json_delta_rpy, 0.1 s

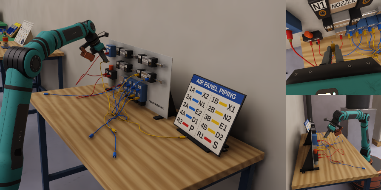R 649 600 249, 53 10 -84, 20 -98 1, 13. Base. Camera 193 -1059 617, 38 87 -32, 92 -38 5

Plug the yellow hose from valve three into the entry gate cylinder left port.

{"arm": {"position": {"x": 8.4, "y": 2.1, "z": -10.8}, "grip": 0.00}}
